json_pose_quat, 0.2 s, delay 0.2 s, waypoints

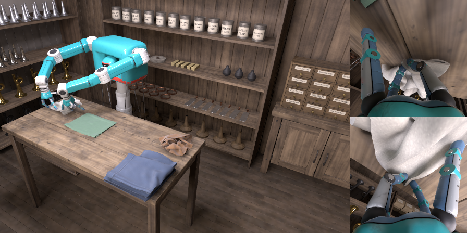R 530 -256 814, -7 -2 -100, 100 1 -7, 10, tips 0 -11 123, 92 0 112, 0 12 123, -95 0 110. L 467 -50 828, -32 -20 -93, 78 51 -37, 1, tips 0 3 124, 85 0 118, 0 -12 124, -76 0 121. Base. Camera 1404 1549 1774, -71 -50 -50, -59 81 3
{"right": {"position": [0.530, -0.256, 0.814], "rotation": [0.020, -0.701, -0.712, 0.031], "gripper": 0.010, "thumb": [0.000, -0.011, 0.123], "index": [0.092, 0.000, 0.112], "middle": [0.000, 0.012, 0.123], "ring": [-0.095, 0.000, 0.110]}, "left": {"position": [0.467, -0.050, 0.828], "rotation": [0.095, -0.468, -0.863, 0.165], "gripper": 0.001, "thumb": [0.000, 0.003, 0.124], "index": [0.085, 0.000, 0.118], "middle": [0.000, -0.012, 0.124], "ring": [-0.076, 0.000, 0.121]}, "base": [0.000, 0.000, 0.000]}

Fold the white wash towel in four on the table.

{"right": {"position": [0.530, -0.256, 0.810], "rotation": [0.018, -0.701, -0.712, 0.030], "gripper": 0.005, "thumb": [0.000, -0.014, 0.123], "index": [0.096, 0.000, 0.108], "middle": [0.000, 0.004, 0.123], "ring": [-0.097, 0.000, 0.108]}, "left": {"position": [0.467, -0.051, 0.828], "rotation": [0.090, -0.469, -0.862, 0.167], "gripper": 0.000, "thumb": [0.000, -0.026, 0.101], "index": [0.085, 0.000, 0.117], "middle": [0.000, 0.028, 0.091], "ring": [-0.075, 0.000, 0.122]}}
